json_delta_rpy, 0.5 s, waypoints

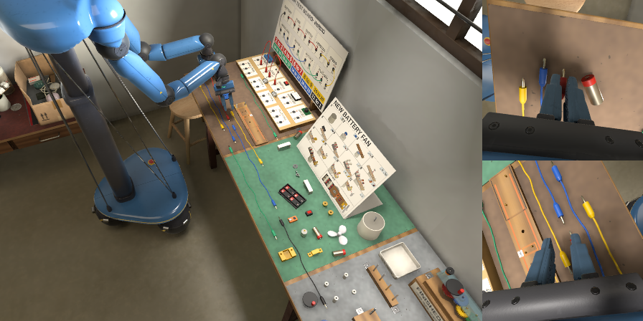R 515 -157 75, 1 -53 -85, -95 25 -17, 25. L 512 164 45, 0 13 -99, 100 -4 0, 10. Base. Camera 86 -1374 1339, 23 56 -80, 93 -37 0

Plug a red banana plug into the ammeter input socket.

{"right": {"position": {"x": -10.1, "y": 15.1, "z": -23.7}, "rotation": {"roll": -16.3, "pitch": 13.6, "yaw": 9.8}}, "left": {"position": {"x": 0.3, "y": -8.8, "z": 5.4}, "rotation": {"roll": -28.0, "pitch": 1.1, "yaw": -0.3}, "grip": 0.00}, "base": {"forward": 0.6, "left": -0.3, "turn_left": 0.0}}
